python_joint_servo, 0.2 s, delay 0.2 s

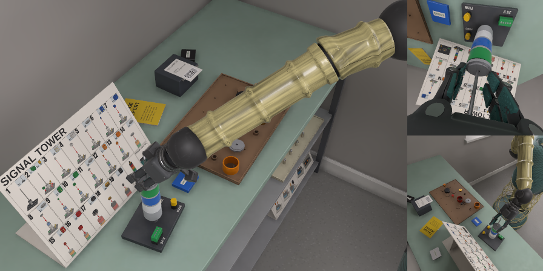R joints 144 -14 41 85 -59 -42 77, 816 250 215, 60 1 -80, -1 100 0, 47. Torso joints 517. Base. Camera 307 757 1122, 37 -57 -74, -84 -54 0
arm.servo_j([2.508, -0.242, 0.718, 1.482, -1.029, -0.733, 1.340])
arm.gripper.move(0.047)
torso.move(0.517)
base.move(0.000, 0.000, 0.000)

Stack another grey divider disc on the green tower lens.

arm.servo_j([2.505, -0.238, 0.719, 1.483, -1.027, -0.730, 1.340])
arm.gripper.move(0.064)
